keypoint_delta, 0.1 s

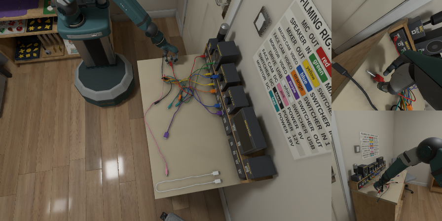R 67 966 716, 2 94 -35, 100 0 5, 11, tips 15 28 124, 15 65 126, 6 43 74. Base. Camera 996, 3 92 38, 100 -4 0

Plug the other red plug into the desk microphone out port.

R500511496496501501505501501t500500500i500500500m500500500
